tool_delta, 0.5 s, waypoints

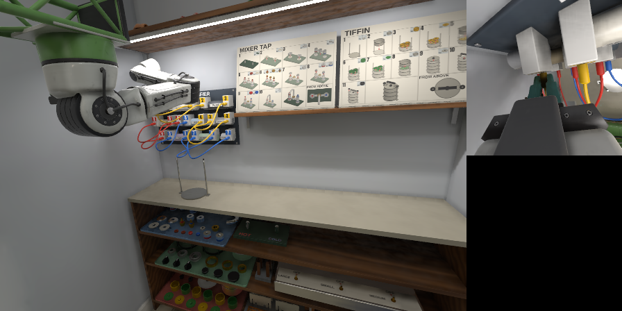R -419 15 1208, -15 82 56, 86 38 -33, 13. Base. Camera 476, -2 26 97, 100 7 0

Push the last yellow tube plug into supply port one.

R506500504501503500487 B500500500
